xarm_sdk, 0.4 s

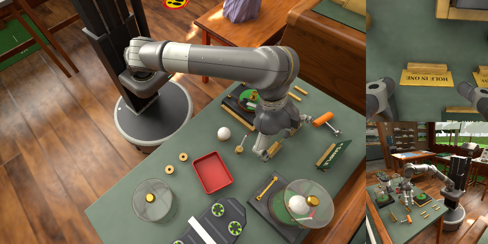R 804 -50 909, 37 -1 -93, 9 100 2, 82, tips 0 -55 176, 30 123 159, 0 51 178, -30 125 157. Base. Camera 784 -381 1501, -37 31 -88, 74 66 -8
arm.set_servo_cartesian([804.5, -50.5, 908.9, 178.7, 22.0, 174.5])
arm.set_gripper_position(459)
arm.move_thumb(0.0, -54.5, 176.2)
arm.move_index(30.3, 122.7, 158.8)
arm.move_middle(0.0, 51.1, 178.3)
arm.move_ring(-30.3, 124.8, 156.9)
base.move(0.0, 0.0, 0.0)

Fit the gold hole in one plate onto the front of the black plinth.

arm.set_servo_cartesian([808.2, -51.0, 899.7, 178.7, 22.1, 174.5])
arm.set_gripper_position(462)
arm.move_thumb(0.0, -54.1, 176.2)
arm.move_index(30.3, 124.8, 156.8)
arm.move_middle(0.0, 51.4, 178.3)
arm.move_ring(-30.3, 125.1, 157.0)
base.move(-0.2, 0.0, 0.0)
